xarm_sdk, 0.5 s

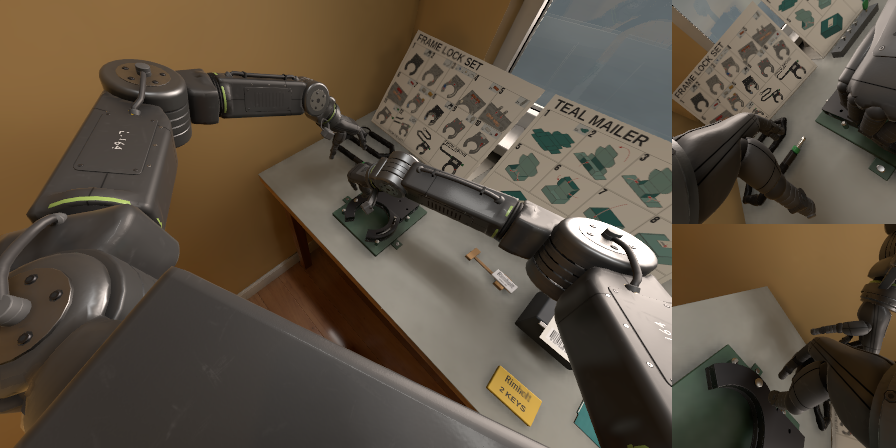R 540 146 852, 23 -2 -97, 40 91 8, 10, tips 12 24 104, 12 55 106, 5 36 62, -8 34 55, -18 33 50. L 634 220 892, 0 0 -100, -76 64 0, 81, tips 13 11 103, 20 -89 104, 6 -90 105, -9 -33 55, -18 -33 50. Base. Camera 118 30 1367, 49 22 -84, 40 -91 0
right.set_servo_cartesian([540.4, 145.7, 852.4, 175.4, 12.7, 155.5])
right.set_gripper_position(101)
right.move_thumb(12.5, 23.8, 104.3)
right.move_index(12.4, 55.4, 105.9)
right.move_middle(5.5, 36.4, 62.3)
right.move_ring(-7.9, 34.0, 55.0)
right.move_little(-17.8, 32.9, 50.4)
left.set_servo_cartesian([633.6, 220.4, 892.1, 179.9, -0.1, -130.1])
left.set_gripper_position(850)
left.move_thumb(13.1, 10.9, 102.9)
left.move_index(19.9, -89.3, 104.1)
left.move_middle(5.7, -90.0, 105.5)
left.move_ring(-8.7, -33.4, 55.4)
left.move_little(-18.0, -32.6, 49.7)
base.move(0.0, 0.0, 0.0)

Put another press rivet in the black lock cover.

right.set_servo_cartesian([552.1, 140.4, 860.5, 175.5, 12.7, 155.4])
right.set_gripper_position(105)
right.move_thumb(12.4, 23.8, 104.3)
right.move_index(12.3, 55.3, 105.9)
right.move_middle(5.4, 36.5, 62.4)
right.move_little(-17.6, 32.9, 50.6)
left.set_servo_cartesian([633.6, 220.4, 892.1, 179.9, -0.1, -130.0])
left.move_thumb(12.2, 11.1, 102.8)
left.move_index(19.9, -89.5, 104.1)
left.move_middle(5.6, -89.8, 104.7)
left.move_ring(-8.8, -33.3, 55.3)
left.move_little(-17.7, -32.7, 49.7)
base.move(0.0, 0.1, 0.0)
